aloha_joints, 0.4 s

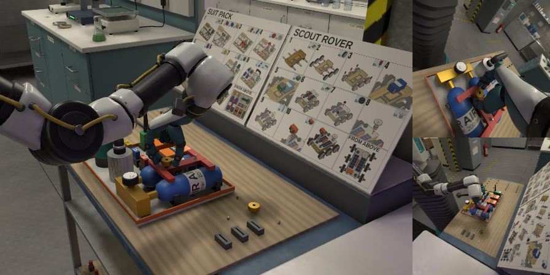R joints 34 30 71 64 -109 -88, 476 -357 81, 0 0 -100, -1 100 0, 30, tips 15 24 124, 24 70 125, 7 70 125, -10 41 66, -21 39 59. Torso joints 445. Base. Camera -265 -834 535, 81 41 -42, 45 -89 0
[0.589, 0.520, 1.235, 1.125, -1.904, -1.538, 0.32, 0.015, 0.024, 0.124, 0.024, 0.070, 0.125, 0.007, 0.070, 0.125, -0.010, 0.041, 0.066, -0.021, 0.039, 0.059, 0.445, 0.000, 0.000, 0.000]

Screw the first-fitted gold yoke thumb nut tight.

[0.592, 0.517, 1.233, 1.118, -1.907, -1.524, 0.25, 0.015, 0.029, 0.124, 0.024, 0.065, 0.125, 0.007, 0.065, 0.125, -0.010, 0.041, 0.065, -0.021, 0.039, 0.059, 0.445, 0.000, 0.000, 0.000]
